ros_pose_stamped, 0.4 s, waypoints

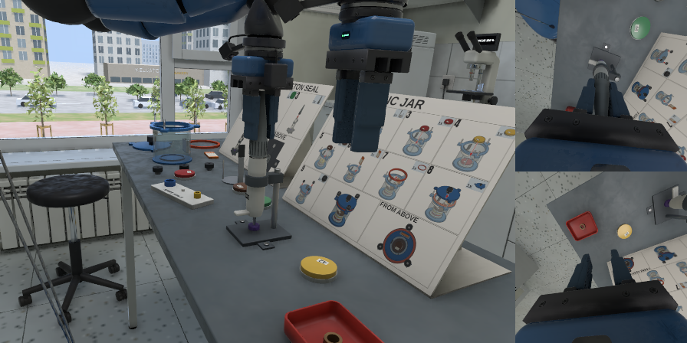R 613 -322 232, 0 0 -100, 0 100 0, 36. L 562 -86 195, 0 0 -100, 93 36 0, 25. Base. Camera 403 -701 304, 24 93 -27, 97 -24 5
right_pose: {position: {x: 0.6133, y: -0.3215, z: 0.2320}, orientation: {x: 0.001, y: -1.000, z: 0.000, w: 0.001}}
right_gripper: {position: 0.0363}
left_pose: {position: {x: 0.5619, y: -0.0861, z: 0.1950}, orientation: {x: -0.565, y: -0.825, z: -0.001, w: 0.001}}
left_gripper: {position: 0.0252}
base: {forward: 0.0000, left: 0.0000, turn_left: 0.000}

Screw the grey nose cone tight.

right_pose: {position: {x: 0.6131, y: -0.3212, z: 0.2323}, orientation: {x: 0.001, y: -1.000, z: 0.000, w: 0.001}}
left_pose: {position: {x: 0.5614, y: -0.0849, z: 0.1955}, orientation: {x: -0.848, y: -0.531, z: -0.001, w: 0.000}}
left_gripper: {position: 0.0000}
base: {forward: -0.0001, left: 0.0000, turn_left: 0.000}
